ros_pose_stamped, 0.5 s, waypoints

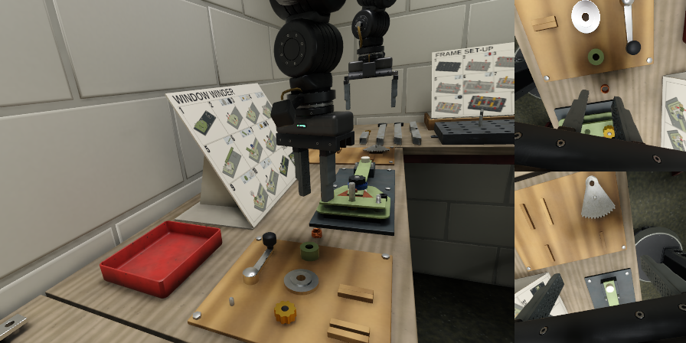R 484 -324 1033, 0 0 -100, -98 -20 0, 110. L 429 159 954, 0 1 -100, 98 -20 -1, 33. Base. Camera 236 549 1126, 59 -75 -29, -80 -59 -11
right_pose: {position: {x: 0.4842, y: -0.3242, z: 1.0329}, orientation: {x: 0.775, y: -0.632, z: 0.001, w: 0.002}}
right_gripper: {position: 0.1100}
left_pose: {position: {x: 0.4293, y: 0.1591, z: 0.9540}, orientation: {x: -0.774, y: -0.634, z: -0.001, w: 0.004}}
left_gripper: {position: 0.0333}
base: {forward: 0.0000, left: 0.0000, turn_left: 0.000}

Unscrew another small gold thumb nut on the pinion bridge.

right_pose: {position: {x: 0.4833, y: -0.3241, z: 1.0333}, orientation: {x: 0.776, y: -0.631, z: 0.001, w: 0.001}}
left_pose: {position: {x: 0.4483, y: 0.0729, z: 0.9465}, orientation: {x: -0.961, y: -0.278, z: -0.001, w: 0.001}}
